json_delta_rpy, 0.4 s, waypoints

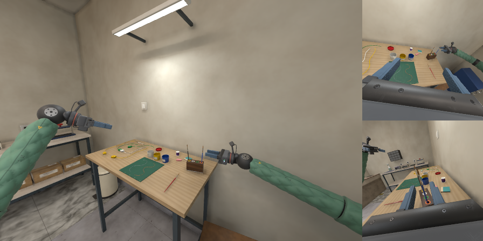R 777 -423 144, 72 69 1, 69 -72 -1, 35. L 857 138 344, 25 -90 -36, -94 -31 13, 110. Camera 150 -32 492, 93 -31 -19, -32 -95 0

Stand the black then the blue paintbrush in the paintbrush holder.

{"right": {"position": {"x": -39.6, "y": -38.1, "z": 27.2}, "rotation": {"roll": -0.1, "pitch": -0.4, "yaw": 0.0}, "grip": 0.37}, "left": {"position": {"x": -0.4, "y": 0.3, "z": 0.3}, "rotation": {"roll": -0.1, "pitch": 0.0, "yaw": 0.0}}}
